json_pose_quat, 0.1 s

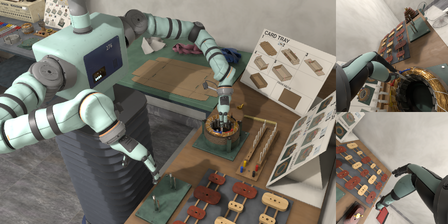R 457 -324 1166, 0 0 -100, 100 0 0, 81, tips 13 -10 103, 18 89 104, 3 90 105. L 461 192 934, 4 -9 -100, -48 87 -9, 0, tips 13 -33 104, 14 -45 106, 5 -37 59. Base. Camera 835 -728 1765, -45 65 -61, 85 52 -7
{"right": {"position": [0.457, -0.324, 1.166], "rotation": [0.001, -0.707, -0.707, 0.000], "gripper": 0.081, "thumb": [0.013, -0.010, 0.103], "index": [0.018, 0.089, 0.104], "middle": [0.003, 0.090, 0.105]}, "left": {"position": [0.461, 0.192, 0.934], "rotation": [0.007, -0.246, 0.968, -0.046], "gripper": 0.000, "thumb": [0.013, -0.033, 0.104], "index": [0.014, -0.045, 0.106], "middle": [0.005, -0.037, 0.059]}, "base": [0.000, 0.000, 0.000]}

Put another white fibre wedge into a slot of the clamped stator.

{"left": {"position": [0.462, 0.193, 0.927], "thumb": [0.012, -0.032, 0.104], "index": [0.014, -0.046, 0.105], "middle": [0.005, -0.037, 0.060]}}
